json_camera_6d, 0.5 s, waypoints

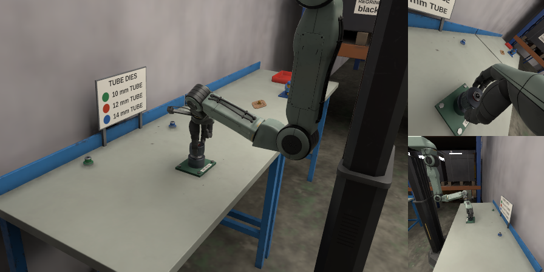R -25 37 1368, -5 91 40, 18 -39 90, 62, tips 20 15 149, 31 96 150, 8 96 150, -13 49 74. Camera 684, 6 -91 -41
{"arm": {"position": [-0.025, 0.037, 1.368], "rotation": [-0.982, -0.117, 0.146, 0.180, -0.387, 0.904], "gripper": 0.062, "thumb": [0.020, 0.015, 0.149], "index": [0.031, 0.096, 0.150], "middle": [0.008, 0.096, 0.150], "ring": [-0.013, 0.049, 0.074]}}

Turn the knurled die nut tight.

{"arm": {"position": [-0.025, 0.036, 1.368], "rotation": [-0.905, 0.127, -0.405, -0.421, -0.391, 0.818], "gripper": 0.062, "thumb": [0.019, 0.016, 0.149], "index": [0.031, 0.097, 0.150], "middle": [0.009, 0.096, 0.150], "ring": [-0.013, 0.048, 0.079]}}
